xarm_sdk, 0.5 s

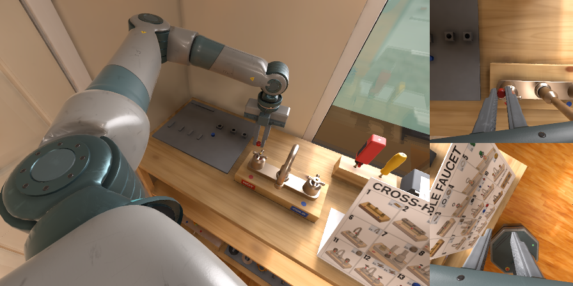R 463 -276 307, 0 0 -100, -82 -58 0, 40. L 557 308 164, 1 1 -100, 41 -91 0, 17. Base. Head 47 48. Camera 109 58 707, 45 49 -75, 73 -68 0
right.set_servo_cartesian([462.9, -276.3, 307.3, -179.7, -0.1, -54.8])
right.set_gripper_position(262)
left.set_servo_cartesian([557.3, 307.6, 164.3, -179.9, -0.7, 24.4])
left.set_gripper_position(111)
base.move(0.0, 0.0, 0.0)
head.move(47.3, 48.1)

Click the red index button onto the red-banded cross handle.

right.set_servo_cartesian([462.8, -276.3, 306.7, -179.7, -0.1, -54.8])
left.set_servo_cartesian([541.6, 282.8, 159.8, -180.0, -0.2, 24.4])
left.set_gripper_position(54)
